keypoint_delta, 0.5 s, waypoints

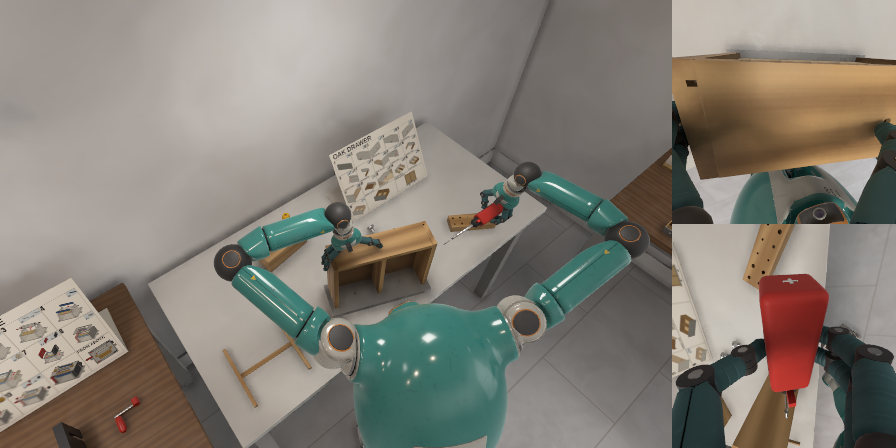R 495 1133 893, -16 97 20, 59 25 -77, 35, tips 0 -22 142, 12 30 148, -12 30 147. L 34 1139 724, 18 98 7, 94 -19 26, 126, tips 0 92 134, 12 -91 135, -12 -91 136. Base. Camera 1403, -1 80 60, 100 2 0

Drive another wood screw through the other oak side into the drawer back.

R509497494499514433460488441t500540475i500461484m500461484 L500501500500500500500499500t500500501i500501500m500500500 B500500500
